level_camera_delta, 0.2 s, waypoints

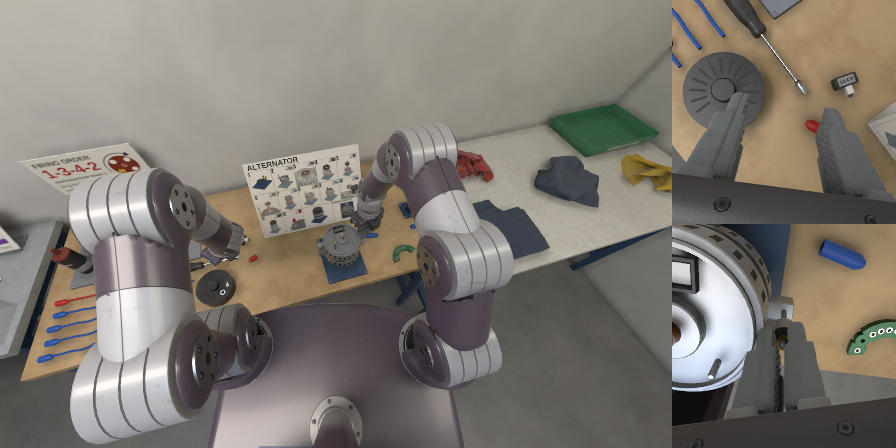R 95 730 426, 0 100 0, 82 0 58, 9. L -344 661 322, -48 83 28, 51 1 86, 52. Base. Head 0 58. Camera 882, 0 85 53, 100 0 0

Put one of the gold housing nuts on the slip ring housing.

R499502500500507501491 L500500500500500500500 B500500500
